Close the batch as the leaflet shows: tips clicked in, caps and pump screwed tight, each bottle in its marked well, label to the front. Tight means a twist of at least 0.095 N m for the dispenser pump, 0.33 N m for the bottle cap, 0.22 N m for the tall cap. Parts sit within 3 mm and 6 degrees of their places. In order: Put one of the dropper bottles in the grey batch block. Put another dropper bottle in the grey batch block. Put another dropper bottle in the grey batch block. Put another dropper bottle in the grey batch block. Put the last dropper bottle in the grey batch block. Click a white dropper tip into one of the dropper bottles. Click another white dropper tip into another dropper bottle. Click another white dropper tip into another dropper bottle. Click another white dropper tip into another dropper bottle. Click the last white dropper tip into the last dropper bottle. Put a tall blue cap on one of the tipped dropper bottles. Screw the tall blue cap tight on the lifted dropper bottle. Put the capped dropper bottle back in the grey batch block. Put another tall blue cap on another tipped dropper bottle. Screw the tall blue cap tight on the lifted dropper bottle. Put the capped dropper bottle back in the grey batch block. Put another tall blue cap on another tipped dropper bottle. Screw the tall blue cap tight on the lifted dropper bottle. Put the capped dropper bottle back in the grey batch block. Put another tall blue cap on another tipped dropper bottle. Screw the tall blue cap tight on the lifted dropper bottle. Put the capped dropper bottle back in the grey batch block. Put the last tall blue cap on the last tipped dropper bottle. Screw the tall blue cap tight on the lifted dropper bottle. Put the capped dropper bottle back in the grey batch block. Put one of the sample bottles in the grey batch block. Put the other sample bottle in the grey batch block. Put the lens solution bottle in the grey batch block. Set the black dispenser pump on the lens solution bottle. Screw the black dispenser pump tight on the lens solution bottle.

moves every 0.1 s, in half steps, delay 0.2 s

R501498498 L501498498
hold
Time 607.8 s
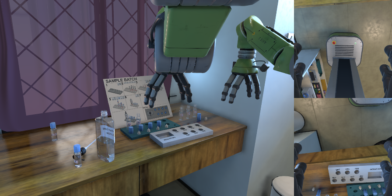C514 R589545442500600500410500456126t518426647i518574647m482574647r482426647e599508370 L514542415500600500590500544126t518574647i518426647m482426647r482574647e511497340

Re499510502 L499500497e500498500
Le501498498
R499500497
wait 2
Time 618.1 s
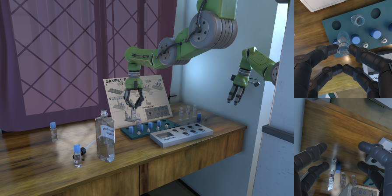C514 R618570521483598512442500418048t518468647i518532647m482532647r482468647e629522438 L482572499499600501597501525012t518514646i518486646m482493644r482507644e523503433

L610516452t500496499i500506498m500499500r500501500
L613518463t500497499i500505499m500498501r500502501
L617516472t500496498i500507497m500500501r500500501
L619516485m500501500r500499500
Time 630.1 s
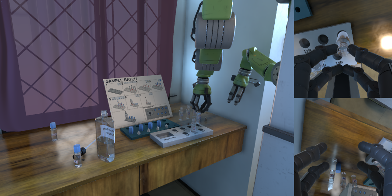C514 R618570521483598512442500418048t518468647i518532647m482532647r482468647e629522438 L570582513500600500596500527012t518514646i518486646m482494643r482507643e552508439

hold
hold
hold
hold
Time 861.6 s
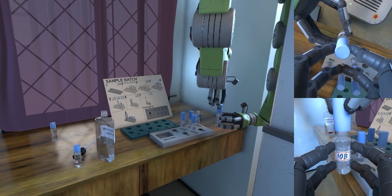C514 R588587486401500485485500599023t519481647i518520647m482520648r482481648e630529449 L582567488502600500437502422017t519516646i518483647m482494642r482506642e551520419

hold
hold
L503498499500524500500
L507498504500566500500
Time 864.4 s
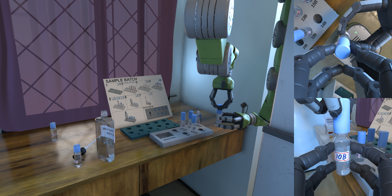C514 R587587486401500485485500599021t519481646i518518645m482518645r482481646e630529449 L584568481499600502591501459017t519516646i518483647m482494642r482506642e549508412

hold
L499498497
hold
L499500497500500500500t500491497i500514495m500506497r500494497
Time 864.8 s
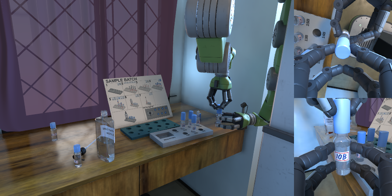C514 R587587486401500485485500599021t519481646i518518645m482518645r482481646e630529449 L582568483500600503568502426017t519516646i518483647m482494642r482506642e548506411

Lt500501500i500501500m500501500r500499500
Li500499500m500499500r500501500
Lt500501500i500498500m500498500r500502500
Lt500501500i500498500m500498500r500502500
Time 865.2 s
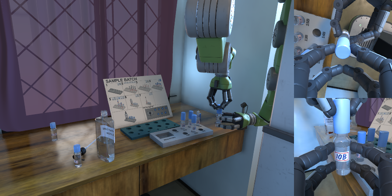C514 R587587486401500485485500599021t519481646i518518645m482518645r482481646e630529449 L582568482500600503568502426019t519517647i518482647m482494643r482506642e548506411

Lt500502500i500498500m500497500r500503500
Lt500508500i500493500m500488502r500512502
L501498498i500495500m500487503r500514503
Lt499504500m500488503r500513503
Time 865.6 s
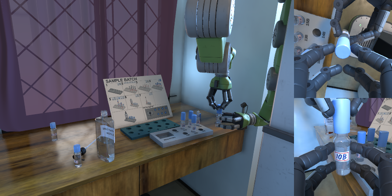C514 R587587486401500485485500599021t519481646i518518645m482518645r482481646e630529449 L582568482500600503568502427023t519519647i518480647m482491643r482508643e548506411

Lm500492502r500508502
hold
Lr500502501
hold
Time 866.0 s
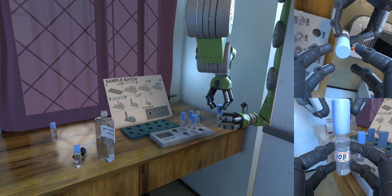C514 R588587486401500485485500599021t519481646i518518645m482518645r482481646e630529449 L582568482500600503568502427035t518525647i518475647m482478646r482522646e548506412

Rt500516493i500483494m500481493r500522490 Lm500499500r500501500
L503500495500476500500
L507500490500430500500
L514498487500396500500
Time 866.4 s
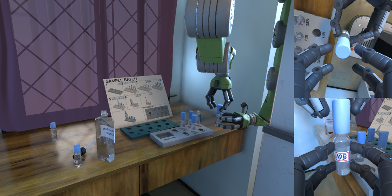C514 R588587486401500485485500599021t519481646i518518645m482518645r482481646e630529449 L583568482500600503568502427034t518525647i518475647m482476646r482524647e548506412

Rt500515494i500481493m500480492r500521491 L519498490500384500500
L522498493500384500500
L520500497500384500500
L520500501500382500500
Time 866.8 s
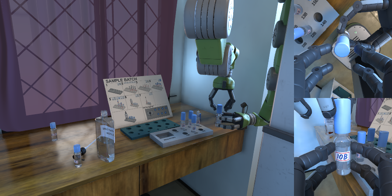C514 R587587486401500485485500599021t519482646i518519646m482519646r482482646e630529449 L585568481498600502598502481034t518525647i518475647m482475646r482525646e549509412

L518500505500382500500
L517498511500382500500
L513498514500382500500
L509498516500384500500
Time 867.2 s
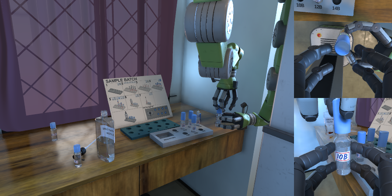C514 R588587486401500485485500599021t519482646i518519646m482519646r482482646e630529449 L589568481497600500579502561034t518525647i518475647m482475646r482525646e552511415

L505500516501384498500
L501500519501382498500
L498500517500382500500
L493498517500384500500
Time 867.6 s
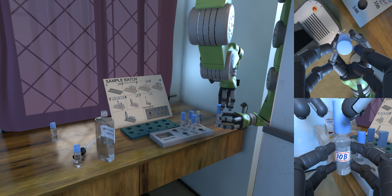C514 R588587486401500485485500599021t519482646i518519646m482519646r482482646e630529449 L592568485498600498506502600034t518525647i518475647m482475646r482525646e554513420

L487498516500384500500
L484498512500384500500
L483498511500382500500
L481500506500382500500
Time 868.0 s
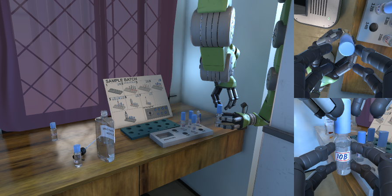C514 R588587486401500485485500599021t519482646i518519646m482519646r482482646e630529449 L590568489500600497430502571034t518525647i518475647m482475646r482525646e555515423

L479498500500384500500
L477498497500384500500
L479498493500382500500
L481500490500382500500
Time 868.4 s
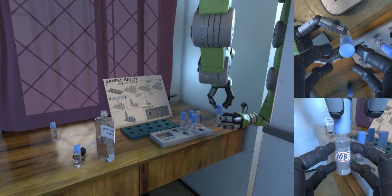C514 R588587486401500485485500599021t519482646i518519646m482519646r482482646e630529449 L587568491502600498400502494034t518525647i518475647m482475646r482525646e553518423

L483500484499384502500
L485500481499384502500
L489500478500384500500
L493500483500408500500
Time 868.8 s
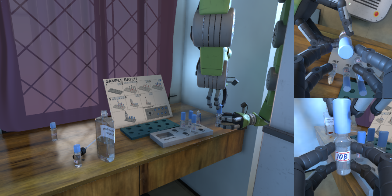C514 R588587486401500485485500599021t519482646i518519646m482519646r482482646e630529450 L583568489503600500439502421034t518525647i518475647m482475646r482525646e551521420

L499498490500454500500
hold
L499500497
L498500499500500500500
